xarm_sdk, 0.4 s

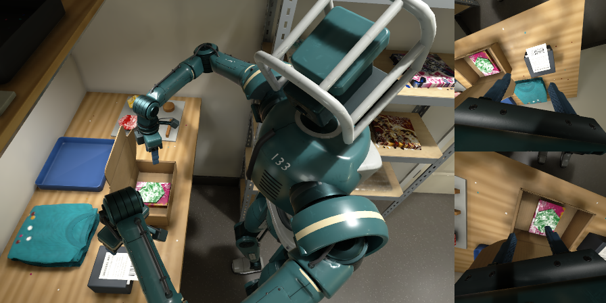R 427 -271 166, 6 6 -100, -34 94 4, 58. L 481 67 264, 19 -15 -97, 66 75 2, 77. Base. Camera 318 388 961, -15 -62 -77, -98 17 5
right.set_servo_cartesian([427.2, -271.3, 165.8, 177.8, 4.4, -160.6])
right.set_gripper_position(451)
left.set_servo_cartesian([480.8, 66.5, 264.3, 179.1, 14.1, 138.1])
left.set_gripper_position(593)
base.move(0.0, 0.0, 0.0)

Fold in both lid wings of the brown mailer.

right.set_servo_cartesian([423.4, -311.7, 199.4, 177.6, 6.9, -143.3])
right.set_gripper_position(303)
left.set_servo_cartesian([501.6, 24.9, 258.2, 179.1, 13.7, 121.1])
left.set_gripper_position(482)
